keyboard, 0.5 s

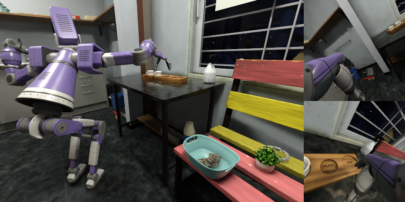R 87 135 1206, -1 100 1, 100 1 -4, 96, tips 15 -12 123, 21 105 125, 4 106 125, -13 107 121. L -1000 49 1292, 20 94 28, -55 34 -76, 88, tips 15 5 125, 21 -98 126, 4 -98 125, -12 -99 122. Base. Camera 551, -1 33 94, 100 3 0

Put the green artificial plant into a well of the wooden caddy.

B -7 -62 -5.0
